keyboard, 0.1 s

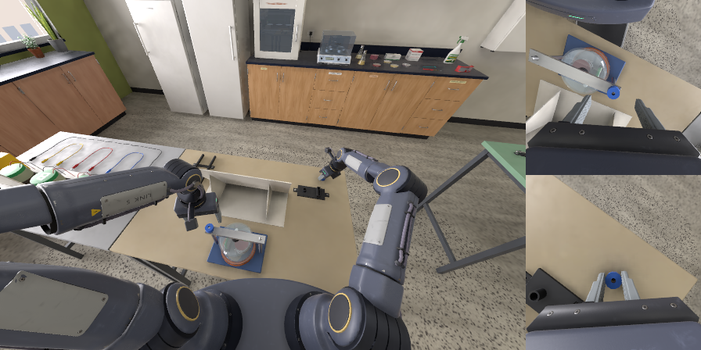R 329 724 633, -17 94 29, 87 0 50, 28. L -190 532 274, 0 100 0, -99 0 -15, 80. Base. Head 1 48. Camera 743, 0 74 67, 100 0 0

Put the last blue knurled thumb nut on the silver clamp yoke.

R> a2 r8 s2 q1 x14 L> a8 f1 w1
